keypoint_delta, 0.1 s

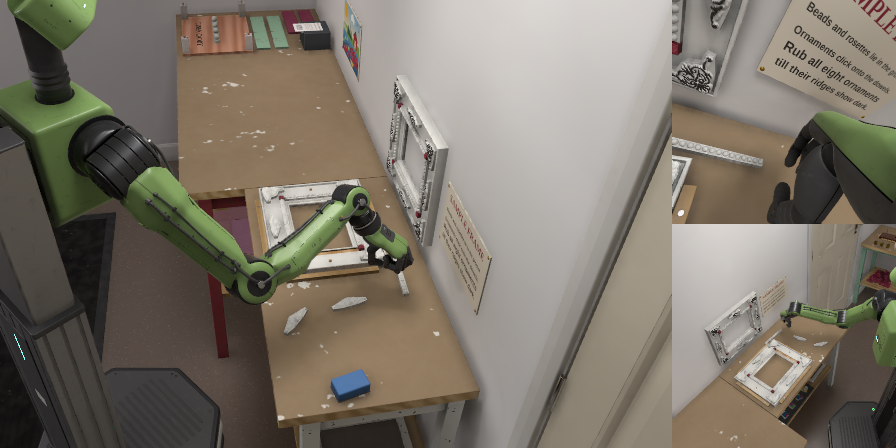R 161 1077 1124, -3 100 0, 98 3 -22, 12, tips 17 27 106, 18 65 107, 6 44 74, -10 40 66. Base. Camera 1171, 2 64 77, 100 -3 0

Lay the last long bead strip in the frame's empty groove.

R503503502504500498495500500t501501500i500501500m500499500r500499499 B497500492
